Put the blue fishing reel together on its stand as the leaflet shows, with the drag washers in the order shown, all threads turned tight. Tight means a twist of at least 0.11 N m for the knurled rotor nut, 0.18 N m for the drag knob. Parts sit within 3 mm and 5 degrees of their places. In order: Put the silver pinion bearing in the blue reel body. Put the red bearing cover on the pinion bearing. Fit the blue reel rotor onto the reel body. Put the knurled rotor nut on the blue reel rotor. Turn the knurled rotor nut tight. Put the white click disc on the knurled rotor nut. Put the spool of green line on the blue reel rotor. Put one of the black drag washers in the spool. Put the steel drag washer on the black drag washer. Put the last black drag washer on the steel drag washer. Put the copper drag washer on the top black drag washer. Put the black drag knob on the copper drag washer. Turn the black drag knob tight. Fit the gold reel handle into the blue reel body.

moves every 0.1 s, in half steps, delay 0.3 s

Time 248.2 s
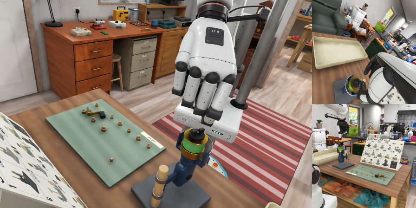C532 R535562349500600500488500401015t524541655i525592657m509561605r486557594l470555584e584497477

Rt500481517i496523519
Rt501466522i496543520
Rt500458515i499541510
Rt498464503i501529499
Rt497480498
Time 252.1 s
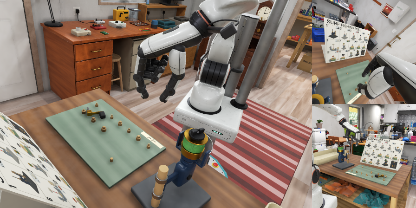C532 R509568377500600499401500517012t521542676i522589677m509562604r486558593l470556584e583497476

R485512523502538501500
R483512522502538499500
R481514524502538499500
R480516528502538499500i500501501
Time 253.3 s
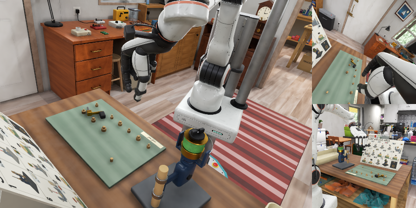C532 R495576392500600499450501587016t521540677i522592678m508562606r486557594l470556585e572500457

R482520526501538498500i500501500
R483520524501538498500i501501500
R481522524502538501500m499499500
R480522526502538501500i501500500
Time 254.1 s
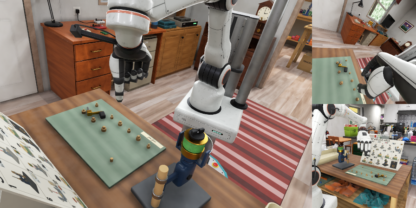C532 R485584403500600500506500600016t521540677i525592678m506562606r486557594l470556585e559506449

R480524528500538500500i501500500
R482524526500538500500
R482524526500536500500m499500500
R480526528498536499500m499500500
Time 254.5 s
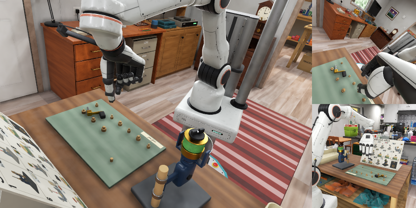C532 R480589408500600500534500594015t521540677i525592678m506562606r486557594l470556585e552509447

R480528528498538499500m499500500
R482528528500538500500i500501500m499500500
R485528525500536500500i501501500m499500500
R488530522500536500500m498500500
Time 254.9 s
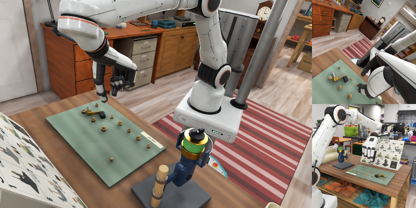C532 R475594413500600500559500580015t521540677i526592678m505562606r486557594l470556585e544513447

R491532518500534500500
R494532513498530501500i500501500
R500526508498524501500i500501500m499500500r500500499
R503520505499518502500i501501500m498500500
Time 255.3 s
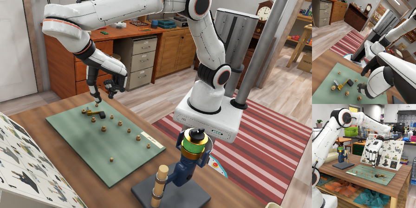C532 R471600418501600501580499560015t521540677i527592678m504562606r486557594l470556585e537516449

R503512503
Rm498500500
R505500504498500499500i500501500
hold
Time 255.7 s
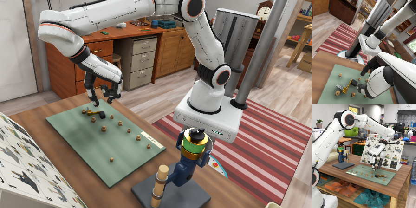C532 R469606420500600501590500543015t521540677i529592678m503562606r486557594l470556585e533518450

hold
R503514503
R503526505499502502500
R500538508499504502500
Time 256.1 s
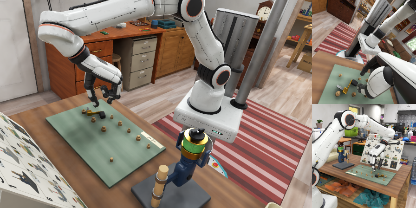C532 R469606420500600500591500543015t521540677i530592678m502562606r486558594l470556585e533518451

R499542510499506502500
R502542507
R503538503
R504528501
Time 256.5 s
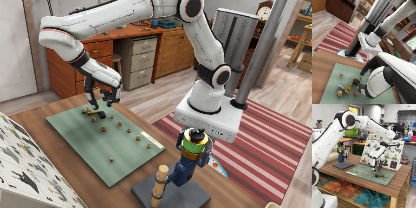C532 R469611421500600500591500541016t521540677i530592678m502562606r486558594l470556585e532519451

R504518501
R505508504
R505502504500500500500r499500500
Ri498501500
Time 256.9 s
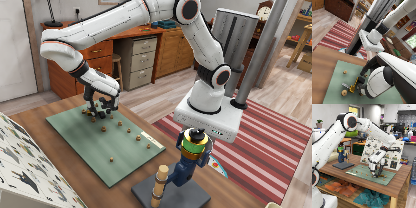C532 R468619421500600500592500540016t521540677i530592678m502562606r486558594l470556585e530521450

Ri497501500
Ri496501500
Ri495501500
Rt500503500i498503500
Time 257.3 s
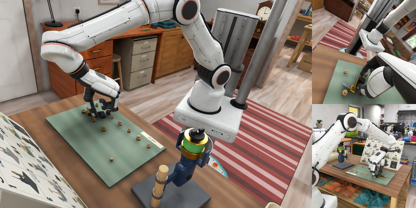C532 R468620422500600500592500540015t521540677i529592678m502562605r485557594l470556585e530521450

Rt500505500i501500500r501500500
Rt500505500
Rt500505500i499501500m501500500
Rt500504500i497501500m502500500
Rt500504500i496501500m503500500
Rt500504500i496505500
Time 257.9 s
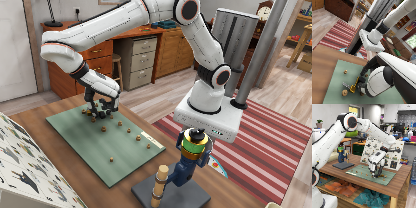C532 R468620421500600500592500540011t521545677i530592678m502562605r486557594l470556585e530521450

Rt500504500m502500500
Rt500504500i497504500
Rt500505500i498503500m502500500
Rt500505500i498503500
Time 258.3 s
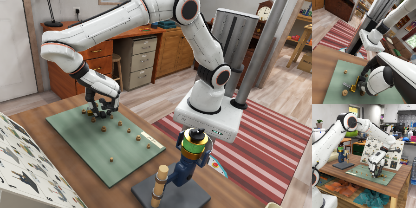C532 R468620422500600500592500540007t521549677i526594678m505561605r486557594l470556585e530521450

Rt500505500
Rt500505499i499502500
Rt500501499i499501500
Rt500505498i499495499m501500499r500500498l500500498
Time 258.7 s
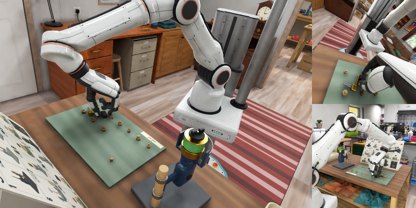C532 R468620421500600500592500540005t522554677i524599678m507561605r486557594l470556585e530521450

Rt501510496i500490498m501500496r500500496l501500496
R504502501t501513495i500486497m501500495r500500496
Rt501511496m501500495r500500496l501501496
Rm500500495r500500496l501501496
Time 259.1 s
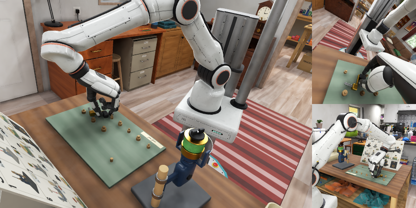C532 R468620422500600500592500540002t522557676i523600678m508561605r486557594l470556585e530521450

Ri502489498m500500496r500500496
Rm500500496r500501496l500501497
Rm500500496r499501496l500501497
Rm500500496r499501496l500501497
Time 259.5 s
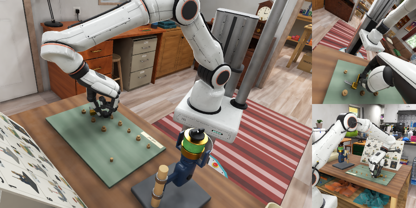C532 R468620421500600500592500540000t522560675i521597677m509561598r486557588l470557579e530521450

R504500501m500501496r499501496l500501497
R504490501
R504480501t500510497m500502498r500502498l500501498
R501474502500496500500
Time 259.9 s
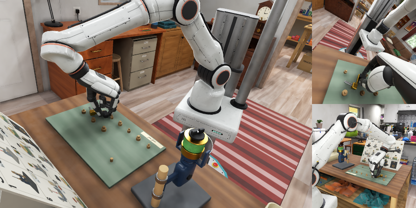C532 R468620421500600500592500540000t522560675i522597677m509561593r486558583l470558575e530521450

R499474502500490500500
R496484499500480500500t500511496i501488497m500501499r500502499
R492494498500472500500
R490500497502468501500
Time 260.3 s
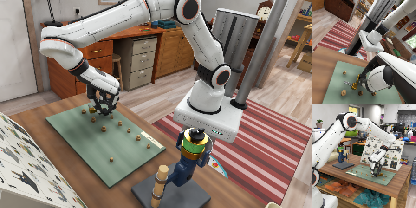C532 R468616421500600500591500541000t522560675i522597677m509564590r486560580l469559573e531520450

R490500499501466502500
R488502499499466502500
R488500499500464500500
R488500499502464501500
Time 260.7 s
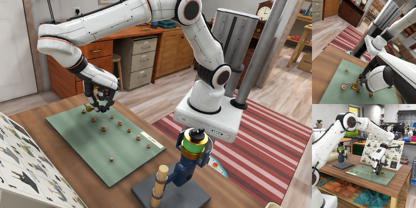C532 R465614421500600499582500557000t521560675i522597677m509564589r486561579l469559572e531521448

R488500497501464502500
R486502498501464502500
R486500498499464502500
R488500497499464502500
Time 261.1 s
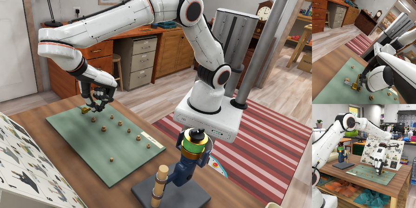C532 R462614420501600499564500577000t521560675i522597677m509565589r486561579l469559572e532521446

R490500497499466502500
R488500499501466502500
R486502498501464502500
R488502497499464502500
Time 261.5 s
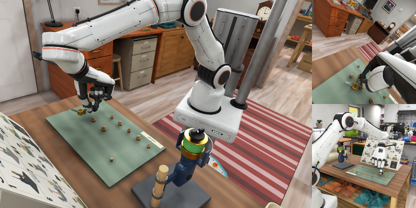C532 R458614419501600499540500592000t521560675i522597677m509565589r486561579l469559572e535520444

R488502499499466502500
R488500499499466502500
R488502499499464502500
R488502497499464502500
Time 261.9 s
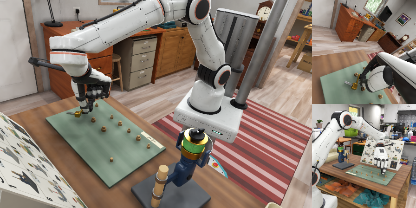C532 R454614418501600500514500599000t521560675i522597677m509565589r486561579l469559572e538518444

R488502497499464502500
R488502499499466502500
R488502499499466504500
R490504499499468502500
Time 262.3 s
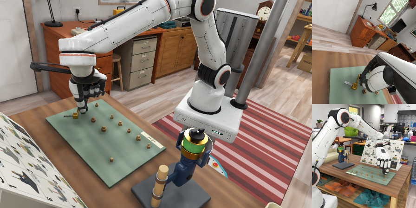C532 R451615417501600500487501599000t521560675i522597677m509565589r486561579l469559572e541515445

R492502500499470502500
R494504500499476502500
R498506499499482502500
R498514499499490502500
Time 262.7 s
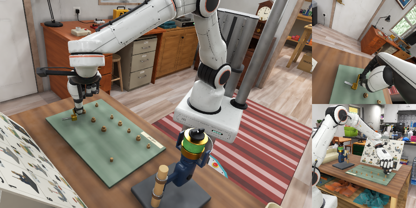C532 R447615416501600500462501592000t521560675i522597677m509565589r486561579l469559572e544512448

R498520501
R501516502
hold
hold
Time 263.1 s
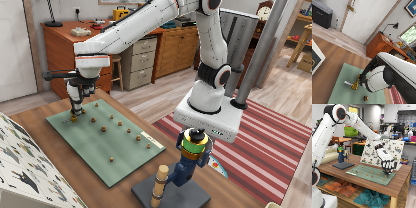C532 R446617416501600500449501586000t521560675i522597677m509565589r486561579l469559572e546511449

hold
hold
hold
hold
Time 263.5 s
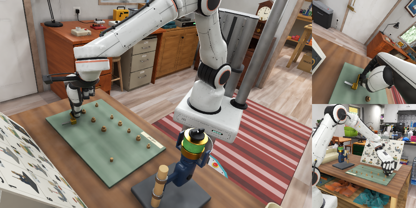C532 R445619416501600500449501586000t521560675i522597677m509565589r486561579l469559572e545511449

R501498502
hold
Rt499510496
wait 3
R504502501
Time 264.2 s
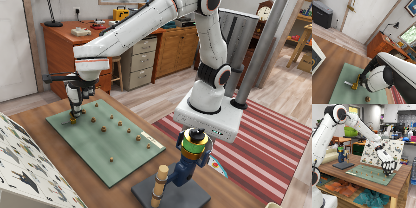C532 R445619416501600500449501586000t521560675i522597677m509565589r486561579l469559572e545511449

R504504501
hold
R502502501
R502504501
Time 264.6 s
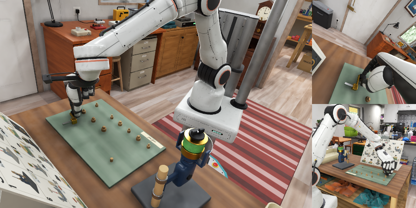C532 R445619416501600500449501586000t520560675i522596677m509565589r486561579l469559572e545511449

R503504503
hold
R504500501
hold
